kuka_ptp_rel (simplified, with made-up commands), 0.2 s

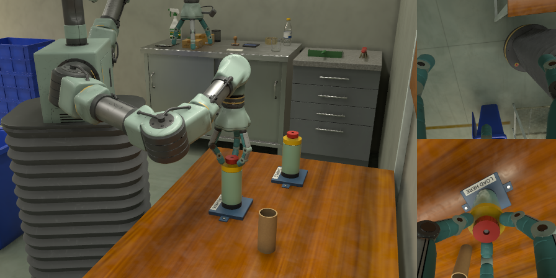R joints 76 49 -62 108 -148 142 173, 469 -270 157, 0 0 -100, 99 15 0, 42, tips 0 -29 147, 25 14 147, -25 15 147. L joints -12 135 25 104 -78 104 -95, 382 355 374, 0 0 -100, 0 -100 0, 142, tips 0 82 147, 71 -41 147, -71 -41 147. Torso joints 366. Base. Camera 342 -1356 635, 5 93 -36, 100 -6 -1

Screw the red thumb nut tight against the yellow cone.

R: PTP_REL {A1 2.92, A2 0.83, A3 -4.30, A4 -0.08, A5 4.77, A6 -4.71, A7 -18.98}
R: GRIP(41.9)
